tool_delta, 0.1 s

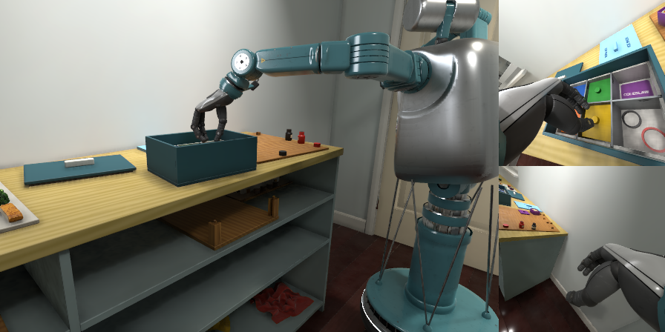R 717 26 1657, -23 95 -23, -93 -15 33, 48, tips 15 15 124, 21 78 126, 4 78 125. L -104 162 879, -1 100 0, 98 1 -21, 19, tips 15 -30 125, 24 -64 126, 6 -65 125. Base. Camera 1068, 1 27 96, 100 -2 0

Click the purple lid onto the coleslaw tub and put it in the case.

R500500500500500500501t500499500i500500500m500500500 L523498468500500499507t500503500i500496500m500497500
